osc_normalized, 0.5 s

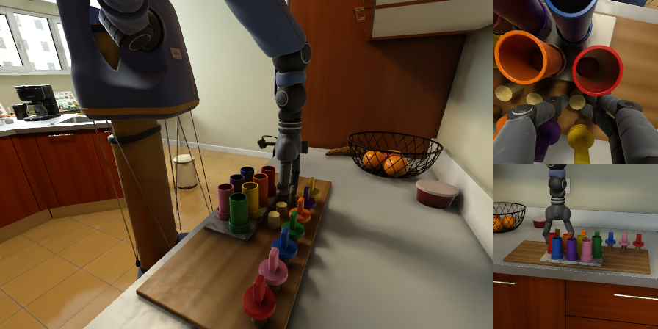R 636 -479 47, 0 -1 -100, 19 98 -1, 21, tips 0 -23 177, 15 22 178, -15 19 178. Base. Camera 617 -1074 365, -15 92 -37, 99 15 -2

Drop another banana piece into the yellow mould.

[0.003, -0.003, 0.071, 0.000, 0.000, 0.000, 0.94, 0.000, 0.007, -0.004, 0.000, -0.002, -0.004, 0.000, -0.001, -0.004, 0.000, 0.000, 0.000]
